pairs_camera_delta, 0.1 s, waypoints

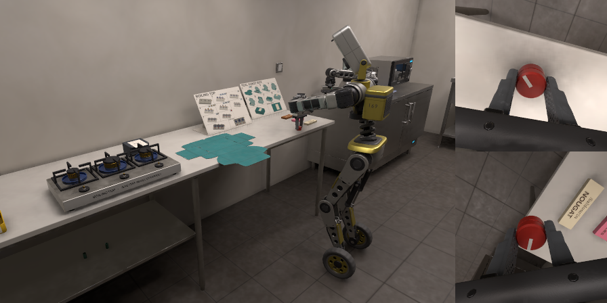R 723 -353 2247, 3 93 38, -100 0 8, 35. L 503 -172 2206, 2 93 37, -74 27 -61, 35. Base. Camera 702, -3 -93 -37

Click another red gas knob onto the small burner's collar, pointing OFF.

R: position x=+0 y=+0 z=+0 rotation rx=-0.1 ry=+0.4 rz=+0.3 grip=-35 | L: position x=-16 y=-14 z=-44 rotation rx=+0.1 ry=-0.1 rz=+0.0 grip=-10 | base forward=+0 left=+0 turn_left=+0.0
